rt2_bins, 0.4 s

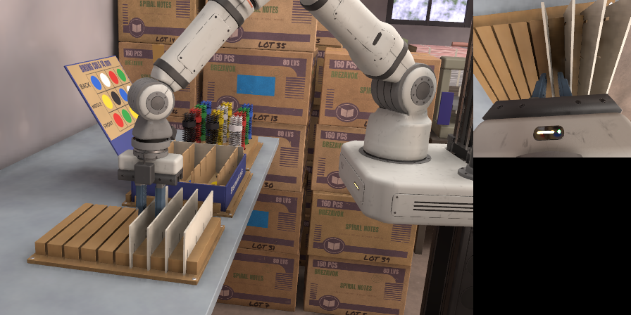R 597 262 59, 0 0 -100, -98 18 0, 22. Base. Camera 458 1178 447, -2 -96 -28, -100 1 4

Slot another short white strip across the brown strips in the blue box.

0 128 128 128 128 128 128 255 128 128 128
